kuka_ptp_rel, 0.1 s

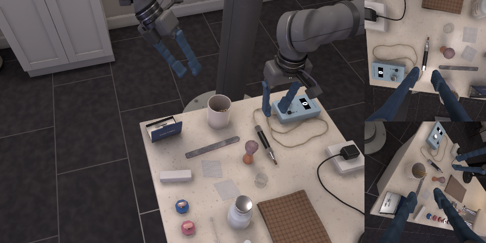R joints 86 37 -87 97 -96 69 -134, 559 -20 993, 5 58 -81, 16 80 58, 40. L joints 85 43 -89 96 -128 106 -125, 554 224 926, 0 0 -100, 58 -81 0, 29. Camera 1153 206 1611, -55 -23 -80, -36 93 -2

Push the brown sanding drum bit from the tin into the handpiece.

END
